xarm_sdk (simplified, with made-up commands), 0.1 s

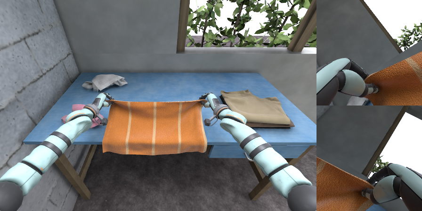R 737 -209 928, 69 34 -64, 68 0 73, 0, tips 14 37 103, 17 46 105, 1 45 105. L 740 224 927, 68 -35 -64, -69 1 -73, 0, tips 13 -33 105, 18 -42 105, 2 -44 107. Base. Head 0 32. Camera 153 0 1377, 78 0 -63, 0 -100 0
right.set_servo_cartesian([737.1, -208.5, 927.9, 131.3, -13.5, 104.6])
right.set_gripper_position(0)
right.move_thumb(13.9, 37.1, 102.9)
right.move_index(17.4, 46.2, 105.5)
right.move_middle(0.6, 45.5, 105.0)
left.set_servo_cartesian([739.6, 224.5, 927.4, -131.5, -13.9, -105.6])
left.set_gripper_position(0)
left.move_thumb(13.4, -32.6, 105.4)
left.move_index(17.8, -42.1, 105.5)
left.move_middle(2.4, -43.7, 106.9)
base.move(0.0, 0.0, 0.0)
head.move(0.0, 31.5)

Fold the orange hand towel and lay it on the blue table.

right.set_servo_cartesian([759.6, -208.6, 919.8, 132.4, -13.7, 104.4])
right.move_thumb(19.0, 72.8, 78.0)
right.move_index(15.5, 18.4, 88.8)
right.move_middle(4.7, 32.3, 97.0)
left.set_servo_cartesian([762.3, 225.0, 919.2, -132.5, -14.1, -104.9])
left.move_thumb(19.8, -76.1, 75.8)
left.move_index(13.7, -13.6, 87.3)
left.move_middle(5.2, -26.5, 95.6)
base.move(-0.1, 0.0, 0.0)
head.move(0.2, 31.6)
